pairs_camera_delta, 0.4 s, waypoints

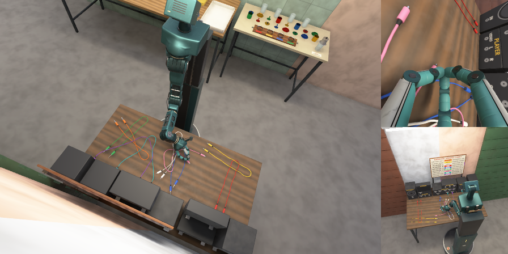R -22 220 1386, 45 86 24, -46 45 -77, 0, tips 0 -8 151, 7 4 150, -7 4 150. Base. Camera 1374, 11 -47 -88

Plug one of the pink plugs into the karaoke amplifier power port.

position x=-2 y=-14 z=-6 rotation rx=+0.1 ry=-0.4 rz=-0.9 grip=+20 thumb thumb_x=+0 thumb_y=-10 thumb_z=+1 index index_x=+10 index_y=+6 index_z=+2 middle middle_x=-9 middle_y=+5 middle_z=+2 | base forward=+0 left=+0 turn_left=+0.0
